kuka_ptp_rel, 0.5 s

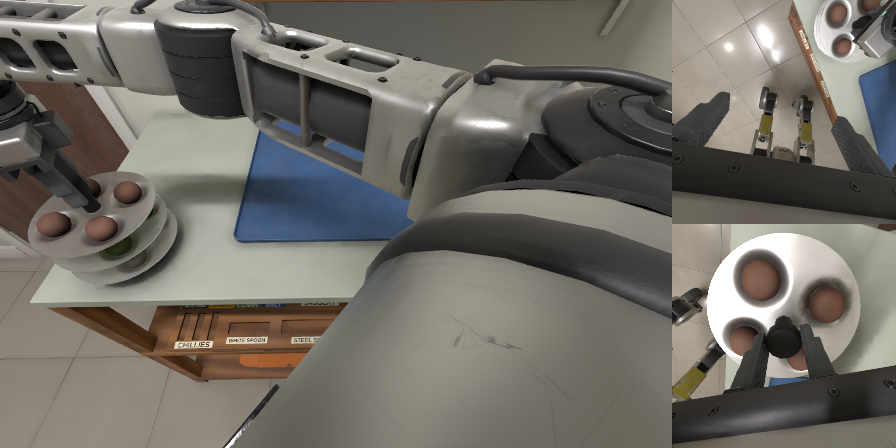R joints 89 1 -84 39 -96 93 -28, 589 -52 166, 0 0 -100, 91 -41 0, 34. L joints 141 16 -122 68 -41 98 -138, 461 108 434, 0 0 -100, 0 -100 0, 110. Torso joints 394. Base. Head -51 52. Camera 87 -58 480, 39 -48 -79, -78 -63 0

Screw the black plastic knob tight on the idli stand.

R: PTP_REL {A1 -0.47, A2 -0.19, A3 0.73, A4 -0.45, A5 -0.63, A6 0.14, A7 59.47}
R: GRIP(0.4)
L: PTP_REL {A1 -0.06, A2 -0.06, A3 -0.01, A4 -0.12, A5 0.00, A6 0.03, A7 -0.05}
